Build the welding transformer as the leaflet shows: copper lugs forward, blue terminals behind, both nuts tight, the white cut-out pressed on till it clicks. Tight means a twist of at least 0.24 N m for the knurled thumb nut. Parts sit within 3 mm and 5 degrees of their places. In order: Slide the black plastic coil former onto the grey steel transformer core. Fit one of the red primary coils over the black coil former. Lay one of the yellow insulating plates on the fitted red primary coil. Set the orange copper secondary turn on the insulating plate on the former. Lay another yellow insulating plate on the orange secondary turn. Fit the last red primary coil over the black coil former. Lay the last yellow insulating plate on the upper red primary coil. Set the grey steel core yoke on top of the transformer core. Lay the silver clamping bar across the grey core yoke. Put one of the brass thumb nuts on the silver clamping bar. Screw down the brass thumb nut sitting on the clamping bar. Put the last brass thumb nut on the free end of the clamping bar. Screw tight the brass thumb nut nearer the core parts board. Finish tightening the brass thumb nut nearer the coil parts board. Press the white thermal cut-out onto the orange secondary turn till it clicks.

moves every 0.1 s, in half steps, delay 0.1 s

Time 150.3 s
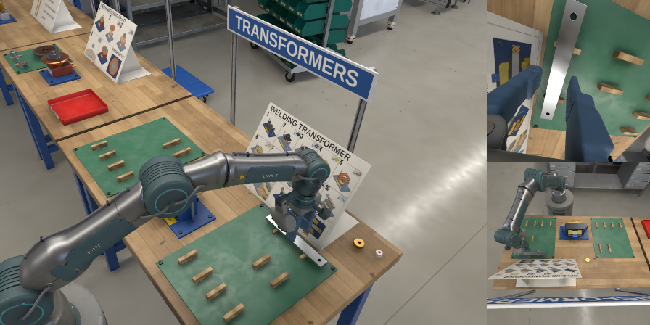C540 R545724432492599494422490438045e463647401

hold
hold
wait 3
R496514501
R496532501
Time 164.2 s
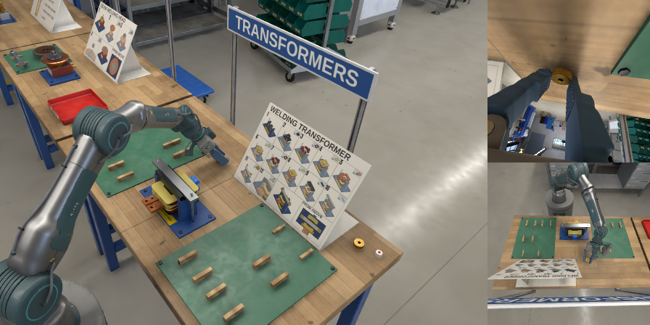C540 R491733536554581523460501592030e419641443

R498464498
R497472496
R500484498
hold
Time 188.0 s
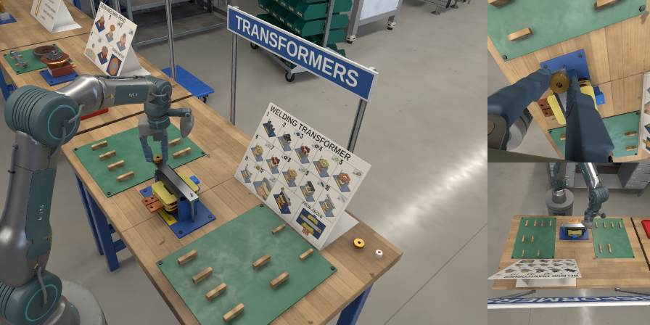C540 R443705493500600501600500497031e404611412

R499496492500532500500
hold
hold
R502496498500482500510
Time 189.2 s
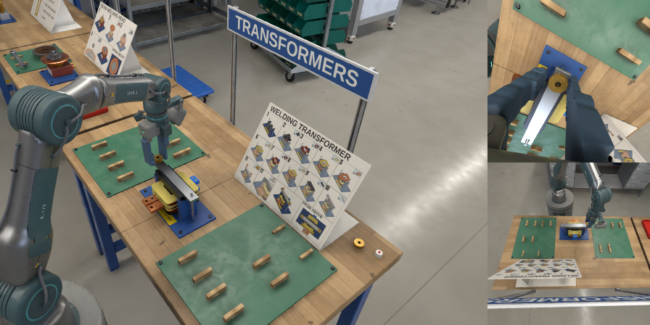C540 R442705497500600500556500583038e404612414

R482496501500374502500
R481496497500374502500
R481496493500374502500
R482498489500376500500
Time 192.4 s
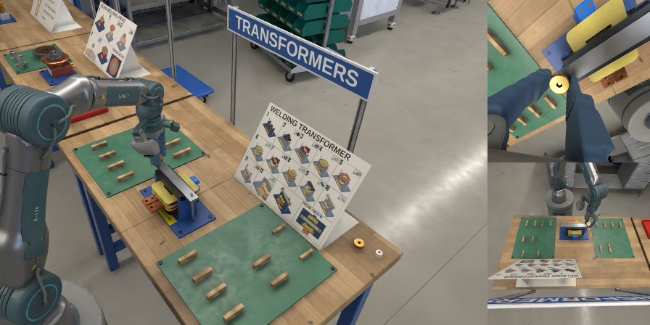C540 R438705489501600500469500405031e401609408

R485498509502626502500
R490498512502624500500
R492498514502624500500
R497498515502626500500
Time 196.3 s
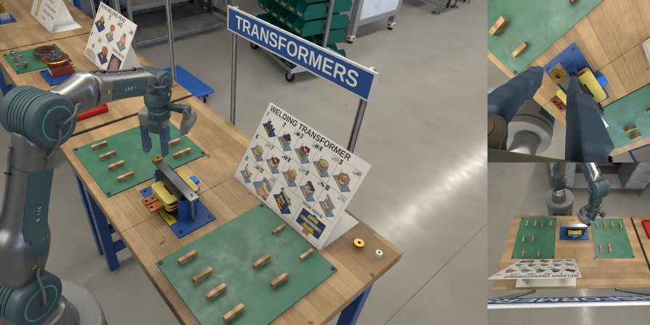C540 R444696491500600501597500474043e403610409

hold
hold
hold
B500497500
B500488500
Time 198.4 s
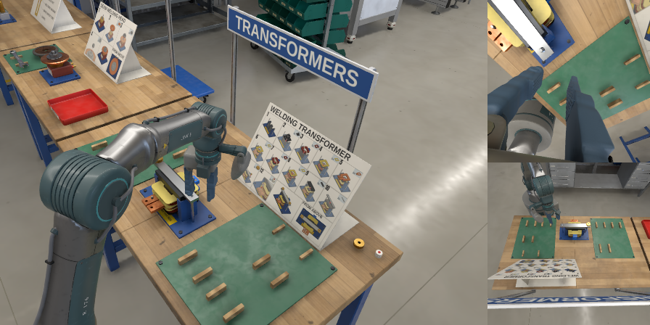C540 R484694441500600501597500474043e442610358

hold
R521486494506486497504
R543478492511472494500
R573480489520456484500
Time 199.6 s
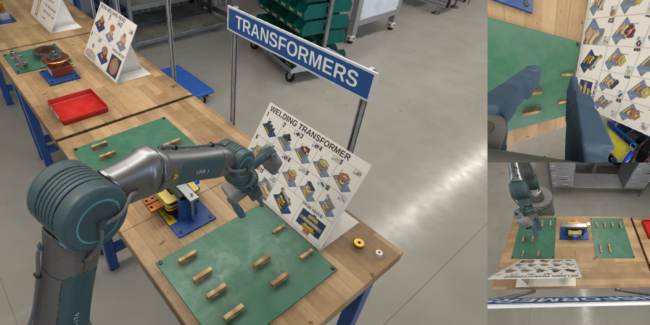C540 R521695439531587539574452547047e444605345

R585522489480442445500
R585526487471442450500
R585526487464442456500
R583526487461442464500
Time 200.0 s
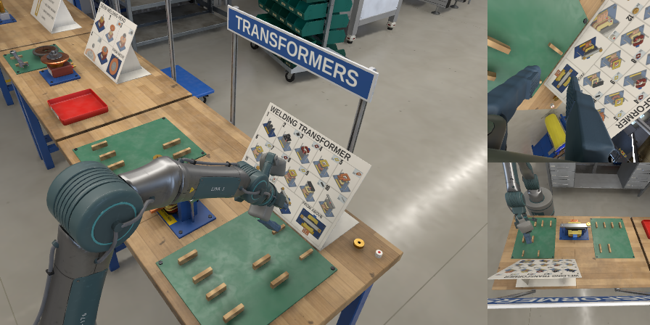C540 R539700437544578545526441576047e451608347

R581528488460442470500
R577530489463442476500
R576530491466442480500
R574530491471440485500
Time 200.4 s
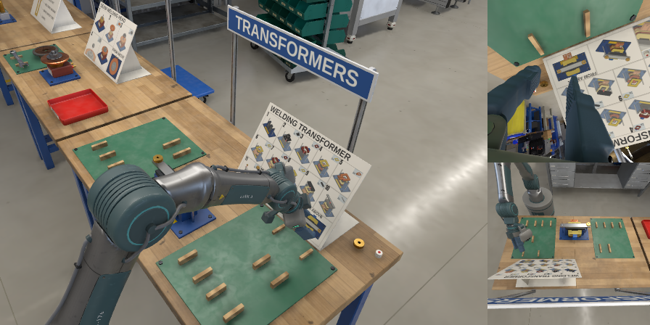C540 R556706435543580542480463591047e462614352

R574532491476440488500
R576534493482438489500
R577536497486438488500
R581542500491438485500
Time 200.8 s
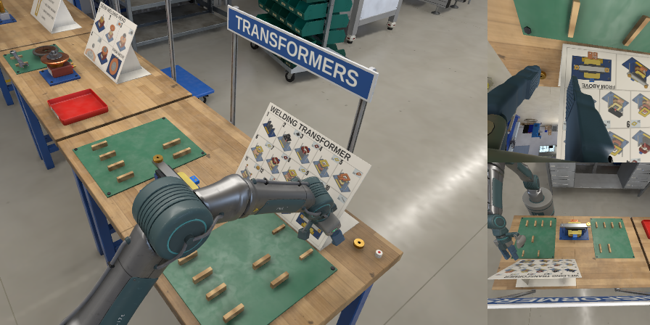C540 R571713434533584543441483579047e477624356

R582546504497440482500
R577558509499448482500
R559546512501460482500
R534526508501474484500
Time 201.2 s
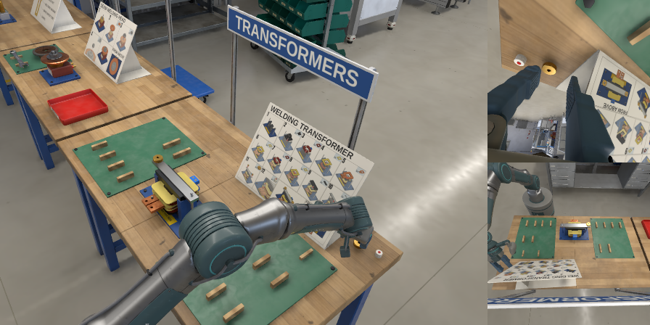C540 R590724435521583552411495545047e497644358

R516514507502486489500
hold
hold
R498496500
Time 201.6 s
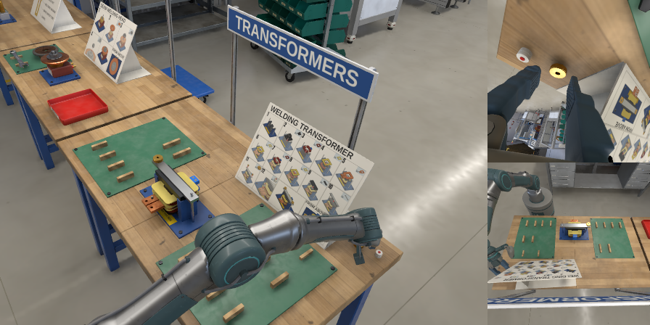C540 R593728436521581555407499536047e499647359

hold
hold
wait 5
R496496501
hold
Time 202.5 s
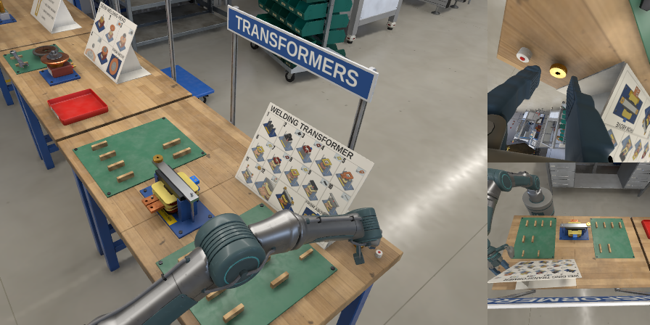C540 R593728436521581555407499537047e499647359

hold
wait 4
R503504504500500498500
R506512509
R509522515
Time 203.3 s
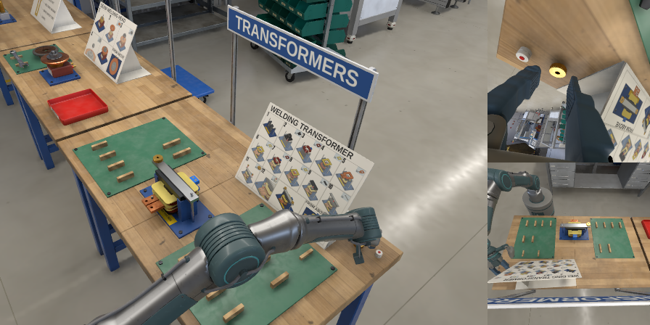C540 R593728437522581555407500537047e499647359

R509524517
R508518513
R505512507
R504504501
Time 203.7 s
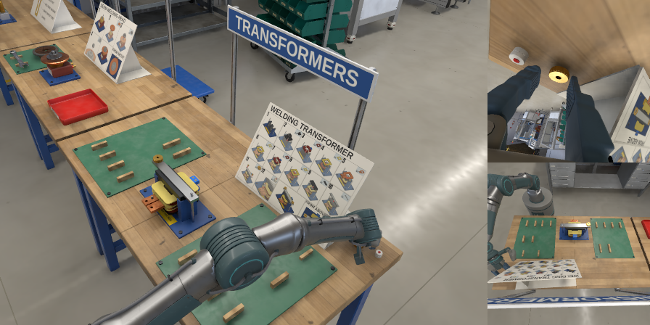C540 R596733440522581554407500537047e501653361

R504500499
hold
hold
hold
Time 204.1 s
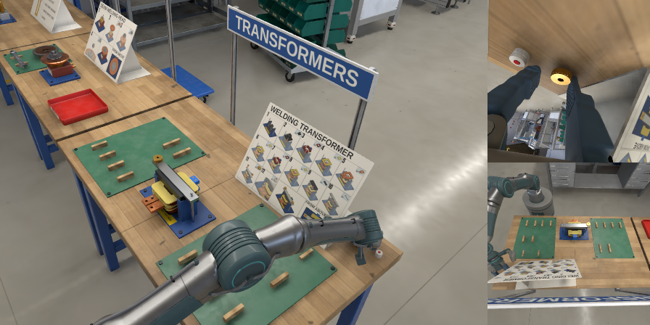C540 R597734440522581554407500537047e502654361

R498498498502500500460
R498498498502500500460
R498498498500500500460
R498496500500500500464
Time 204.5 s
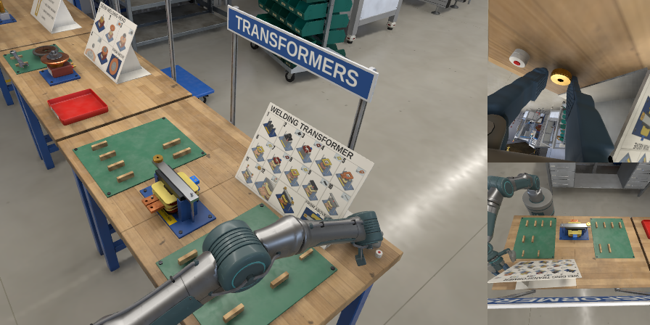C540 R597734440522581555407500537030e502654361

hold
hold
R498488498
R498472498
R498464498
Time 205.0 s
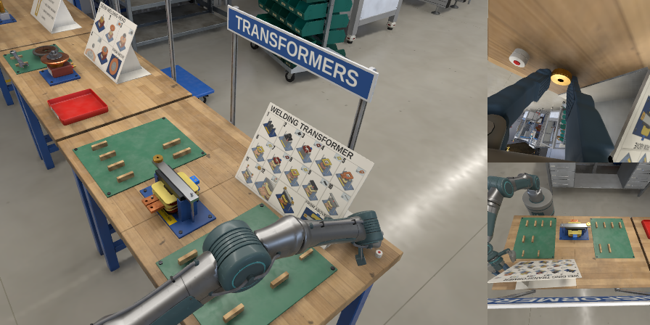C540 R597733440522581555407500537030e502654361

R496466499
R496478501
hold
hold
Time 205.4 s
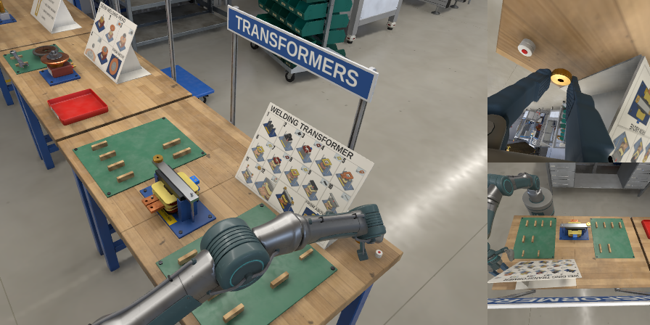C540 R597727440522581555407500537030e501652361

hold
hold
R482478491500498498500
R463460484500496498500
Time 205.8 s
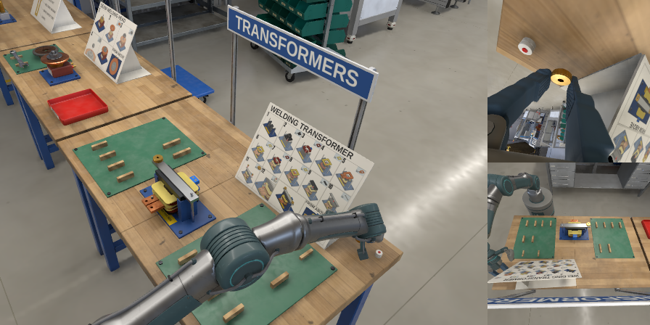C540 R597727440522581555407500537030e500651360

R437446475500494500500
R418448470498492502500
R401452469498490500500
R394454472498488500500
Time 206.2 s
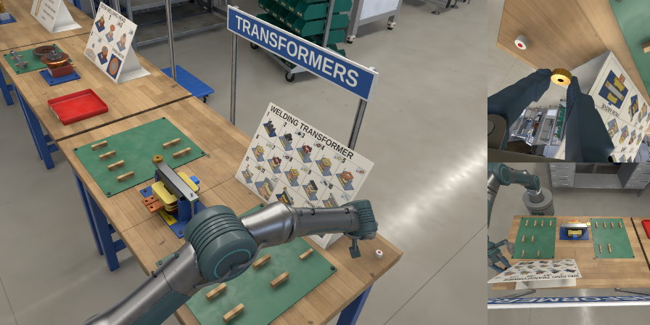C540 R586719436520580556406500534030e493638356

R388460477498488502500
R387462479498486502500
R385464484500486502500
R385464490500486502500
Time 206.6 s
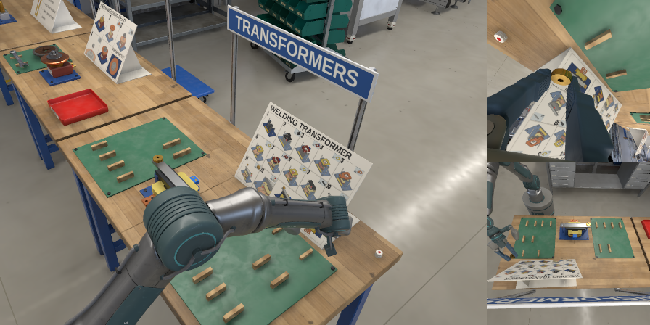C540 R564711431516581557403501526030e478622350

R384468496498486500500
R383470502498484500500
R381470507498484502500
R384470510500484502500
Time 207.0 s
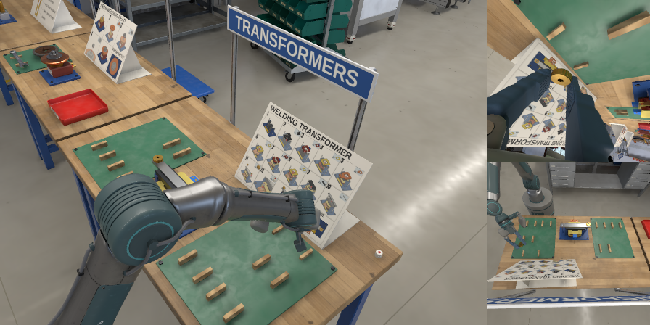C540 R541705429511581558401501517030e462611345

R385472516500484502500
R384474522500484502500
R385476526498484502500
R385478530500486500500
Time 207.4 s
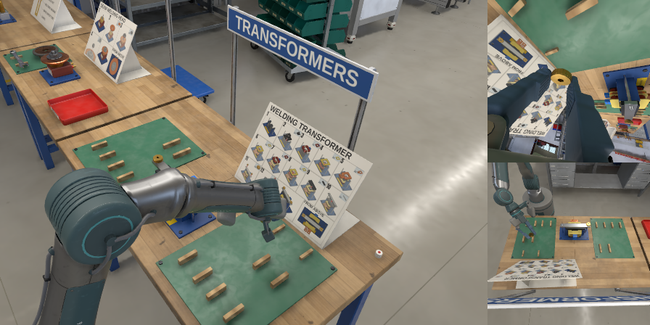C540 R518700433504581559400501506030e449605341

R389480536500486500500
R390482542500486502500
R393486547500486502500
R395488551500488502500
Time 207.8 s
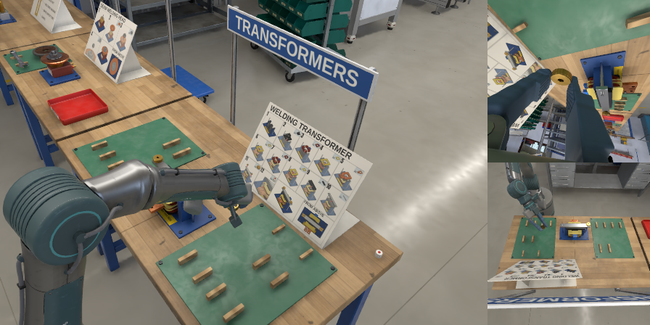C540 R495696440499581558400501497030e439603338

R400494554500488500500
R406500555500488500500
R420508553
R439514543502494502500
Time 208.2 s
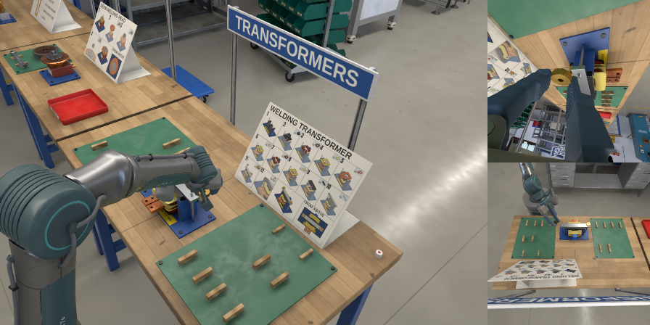C540 R474695451494582558401501489030e435602340

R462514527
R484510511
R494504501500498500500
hold
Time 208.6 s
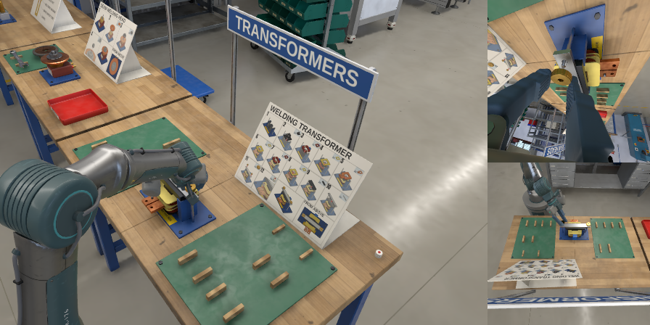C540 R465699458492581558401500486030e434603344

hold
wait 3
R503496495
hold
hold
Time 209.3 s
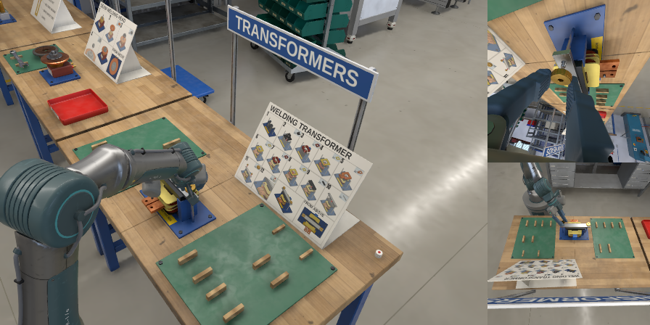C540 R466699458492581558401500486030e434603344

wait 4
R501498496
R501498494502500502500
R501500494
R501500494
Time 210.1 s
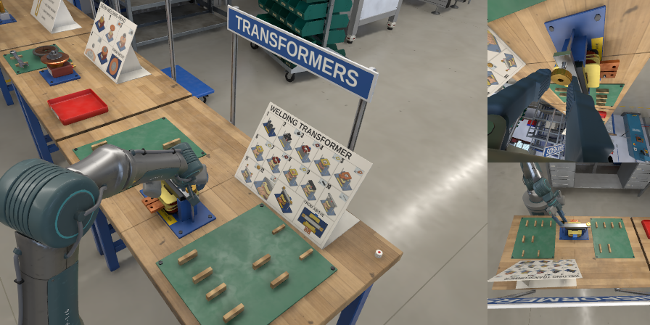C540 R466699457492581558401500486030e435603344

R499502496
R500504498
R500506498
R500506498
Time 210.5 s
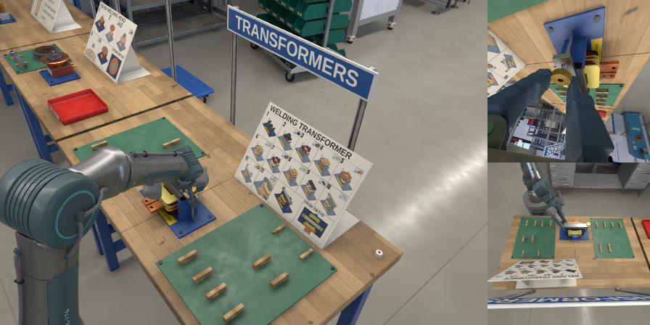C540 R466700457491581558401500486030e435603344

R499506496
R499506496
hold
hold
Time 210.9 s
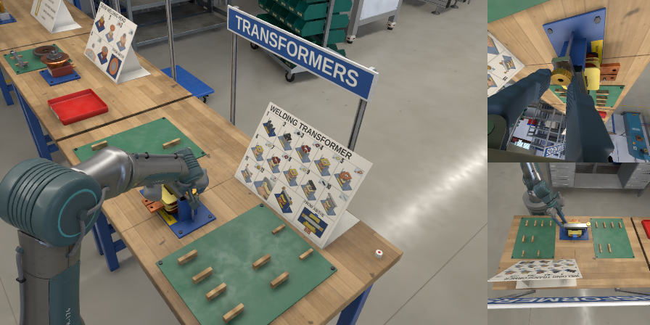C540 R466702457491581558401500486031e435604345

R499500496500500500515
hold
hold
hold
hold
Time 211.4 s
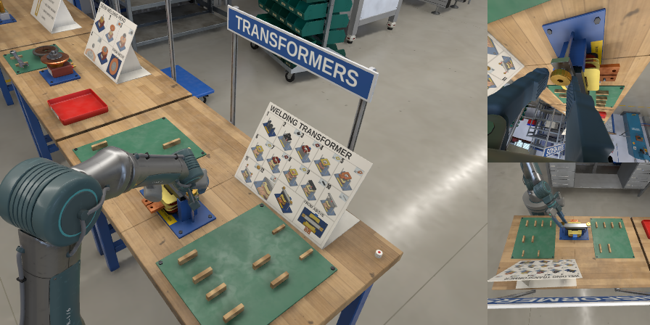C540 R466702457491581558401500485044e435604345

hold
R499496496498494498500
R494498489485462495500
R492502479472428489500
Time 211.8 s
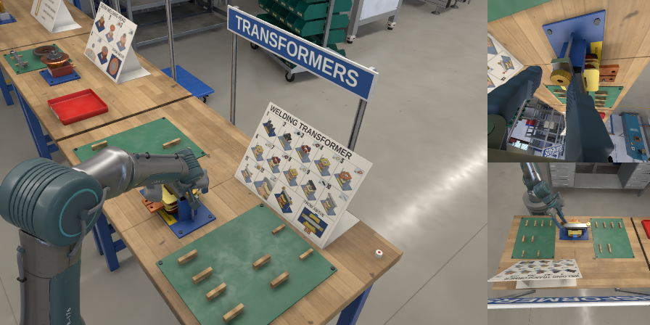C540 R466702457490582557402500482045e435604345

R497506472464408482500
R503504469465402476500
R509502470468400469500
R516500473473400464500
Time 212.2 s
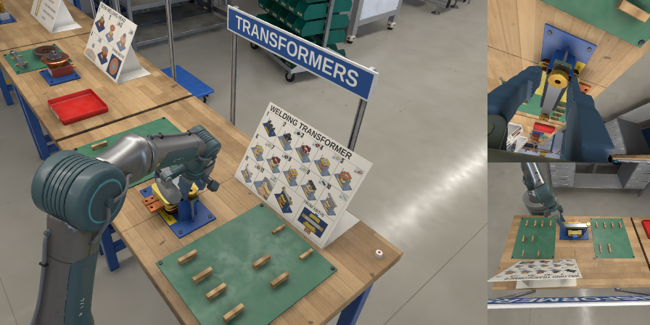C540 R465704452476594524432501427045e441608355

R521500478481402461500
R524498484487400460500
R525496492495398470500
R522496500501396482492
